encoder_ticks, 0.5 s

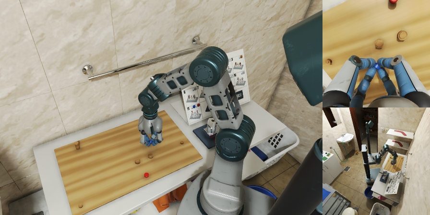R joints 80 -79 22 119 0 39 7, 428 -170 55, 0 0 -100, 99 -14 0, 15, tips 0 -16 158, 17 0 158, 0 18 158, -13 0 156. Torso joints 595. Base. Camera 55 463 916, 34 -66 -67, -88 -47 2
2961,1147,2300,3399,2048,2495,2129,15,0,-16,158,17,0,158,0,18,158,-13,0,156,595,0,0,2048

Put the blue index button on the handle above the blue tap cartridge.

2958,1150,2281,3395,2048,2518,2129,1,0,-9,155,7,0,154,1,8,153,-9,0,154,595,0,0,2048
